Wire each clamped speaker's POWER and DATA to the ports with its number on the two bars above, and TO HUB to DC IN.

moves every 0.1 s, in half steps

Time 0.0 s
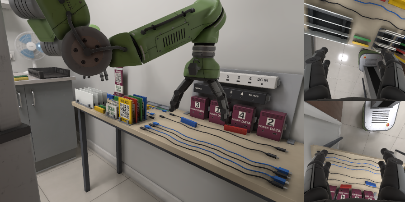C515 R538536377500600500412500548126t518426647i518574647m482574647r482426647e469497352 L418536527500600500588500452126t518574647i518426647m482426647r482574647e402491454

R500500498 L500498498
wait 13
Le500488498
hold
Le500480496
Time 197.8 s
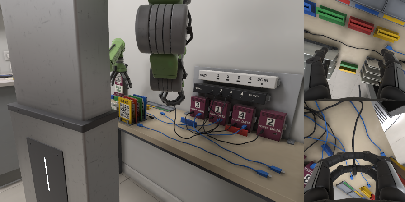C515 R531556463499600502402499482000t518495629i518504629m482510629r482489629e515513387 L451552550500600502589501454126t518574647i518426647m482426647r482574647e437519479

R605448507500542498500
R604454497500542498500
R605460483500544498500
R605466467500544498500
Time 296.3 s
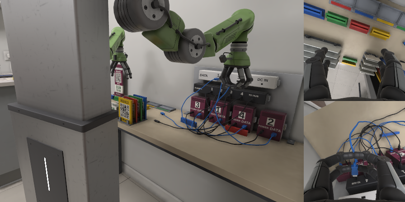C515 R587529437501600501447500585000t519494628i518503629m482514630r482486630e528490392 L451536550500600502589501454126t518574647i518426647m482426647r482574647e437503479

R512464571504450502500
R528490568508464505500
R541514559511482507500
R540522543
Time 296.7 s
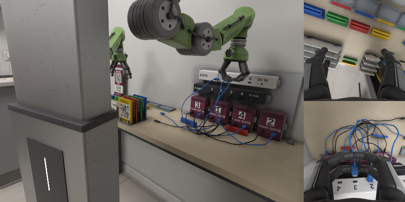C515 R592527452497600505426495567000t519494628i518503629m482514630r482486630e538486401 L451536550500600502589501454126t518574647i518426647m482426647r482574647e437503479

R531518527504500502500
R515508513
hold
hold
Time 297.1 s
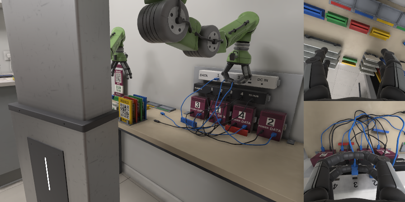C515 R596529456496600506426493567000t519494628i518503629m482514630r482486630e542487404 L451536550500600502589501454126t518574647i518426647m482426647r482574647e437503479

R498500496
hold
hold
hold
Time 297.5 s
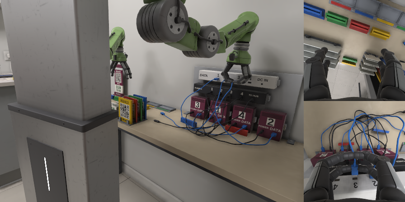C515 R596529456496600506426493567000t519494628i518503629m482514630r482486630e542488404 L451536550500600502589501454126t518574647i518426647m482426647r482574647e437503479

hold
hold
hold
hold
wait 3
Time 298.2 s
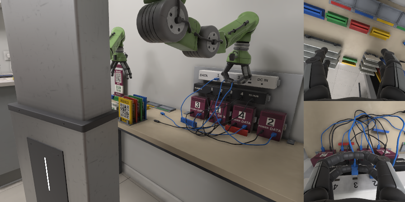C515 R596529456496600507426493567000t519494628i518503629m482514630r482486630e542488404 L451536550500600502589501454126t518574647i518426647m482426647r482574647e437503479

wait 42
Rt500518486
hold
hold
Ri500471474
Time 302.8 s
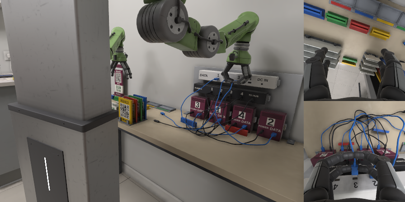C515 R596529456496600507426493567000t519493629i518504630m482514630r482486630e542488404 L451536550500600502589501454126t518574647i518426647m482426647r482574647e437503479

Ri500471473
hold
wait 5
R502496502
R506494505
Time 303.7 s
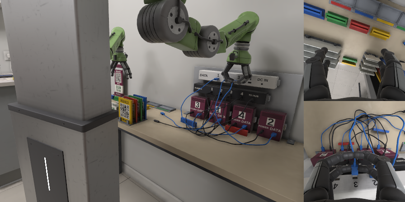C515 R597529457496600507426493567000t519493629i518504630m482514630r482486630e542487404 L451536550500600502589501454126t518574647i518426647m482426647r482574647e437503479

R507496507
R505502506
R504504504
R504502504
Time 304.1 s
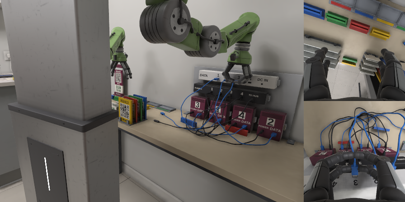C515 R598529458496600506426493567000t519493629i518504630m482514630r482486630e543487406 L451536550500600502589501454126t518574647i518426647m482426647r482574647e437503479

R504498504
R504496504502500500500
R506496505502500498500
R509494507502500498500
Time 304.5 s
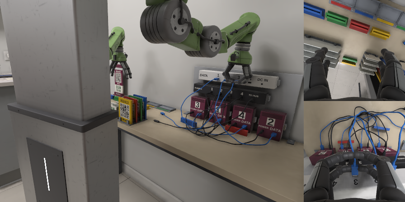C515 R599529459496600507426493567000t519493629i518504630m482514630r482487630e544487406 L451535550500600503589501454126t518574647i518426647m482426647r482574647e437503479

R513494511502500498500
R515494515502500498500
R515496515m500469476
R513494515
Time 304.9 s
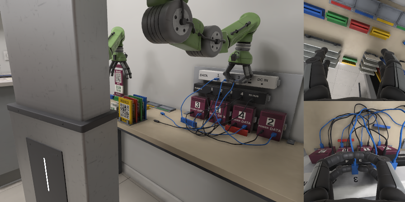C515 R600529460497600508427493567000t519493629i518504630m482515630r482487630e545487407 L451535550500600502589501454126t518574647i518426647m482426647r482574647e437502479

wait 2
Rr500531475
hold
Ri500471474m500470476r500531476
R506492505t500512490i500480482m500476483r500524483
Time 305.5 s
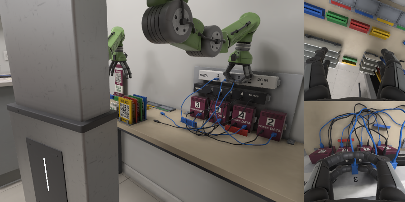C515 R600529460497600508427493567000t519493629i518504630m482514631r482487630e545487408 L451535550500600503589501454126t518574647i518426647m482426647r482574647e437502479

R502492500t500499497i500498495m500491494r500509494
R500494498t500490501i500513500m500503500r500496500
R498494498t500489501i500515500m500505500r500494500
R498492496t499490502i500516502m500505500r500494500
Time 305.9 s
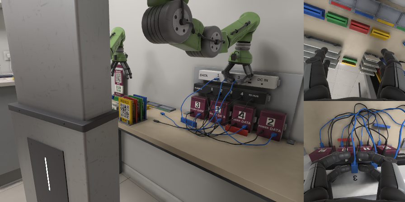C515 R600529461498600508426493567017t519483630i518515630m482517631r482483630e545487407 L451536551500600502589501454126t518574647i518426647m482426647r482574647e437502479

R495492492t500496501i500507501m500503500
R486474483498500498500m500501500r500499500
R472458476496500496500t500501500i500499500
R442460479492492497500m500499500r500501500
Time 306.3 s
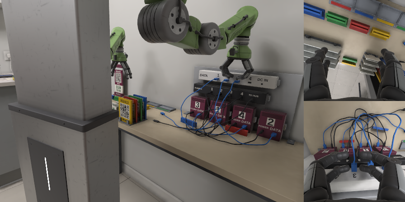C515 R596523457499600506426496567023t519481631i518520630m482519631r482481630e542485405 L451536550500600502589501454126t518574647i518426647m482426647r482574647e437503479

R415472489490482495500i500499500
R401490515494472497500e447488487
R399506537496468500500e457496496
R404518551498466502500e468506507
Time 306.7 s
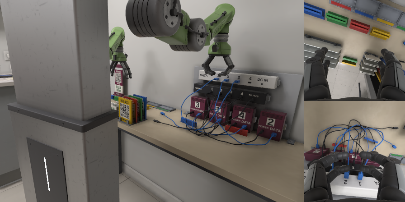C515 R575522461501600502414500551022t518481631i518519630m482518630r482481630e531483402 L451536550500600502589501454126t518574647i518426647m482426647r482574647e437502479

R411526558500466502500
R417534559500468502500
R421540559500468502500
R425550559502468502500
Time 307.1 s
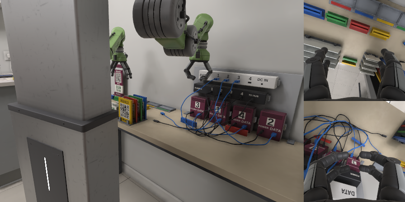C515 R557530475500600501404500528022t518481631i518519630m482518630r482481630e526487405 L451536550500600502589501454126t518574647i518426647m482426647r482574647e437503479

R431558558502468500500
R439566558502470500500
R445572555502470502500
R446576553502470502500
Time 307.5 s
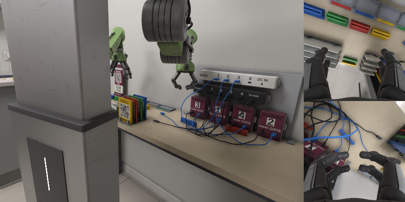C515 R546543486500600501400500508022t518481631i518519630m482518630r482481630e524493412 L451536550500600502589501454126t518574647i518426647m482426647r482574647e437503479

R446578553502470500500
R448580553504468500500
R450580553504468502500
R452580552502470502500
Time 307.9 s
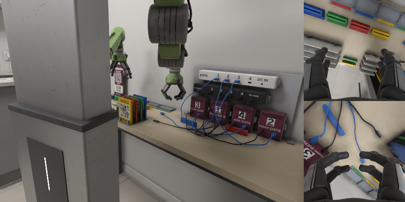C515 R533562499499600501402499482022t518481631i518519630m482518630r482481630e521497421 L451536550500600503589501454126t518574647i518426647m482426647r482574647e437503479

R454582550502470500500
R461578542504474500500
R471568531504480502500
R483554518504488502500
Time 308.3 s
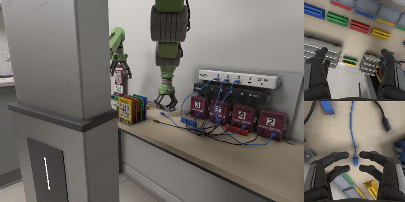C515 R525578508499600500406499465022t518481631i518519630m482518630r482481630e519497431 L451536551500600502589501454126t518574647i518426647m482426647r482574647e437503479

R495540506
R500524500502498500500
R500508498
hold
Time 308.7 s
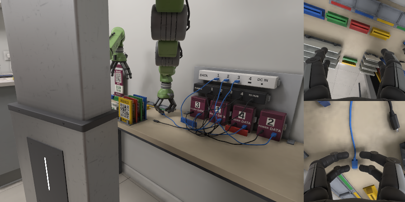C515 R524583508499600501407499463022t518481631i518519630m482518630r482481630e518497433 L451536550500600502589501454126t518574647i518426647m482426647r482574647e437503479

hold
R502498498
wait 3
R502498496
R504496496
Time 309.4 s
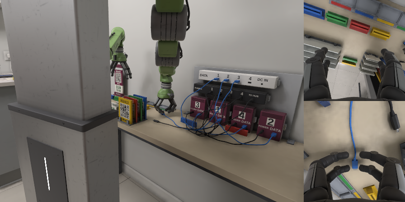C515 R524583508499600501407500463022t518481631i518519630m482518630r482481630e519497433 L451536550500600502589501454126t518574647i518426647m482426647r482574647e437503479

hold
R502498496
hold
hold
R498508498t500498500i500502500m500503500r500497500
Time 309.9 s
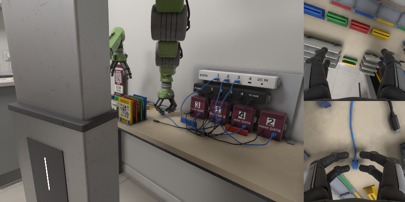C515 R524583508499600502407500463022t518481631i518519630m482518630r482481630e519498433 L451536550500600502589501454126t518574647i518426647m482426647r482574647e437503479

R496518498
R498520498t500498500
R500518498
R500514496
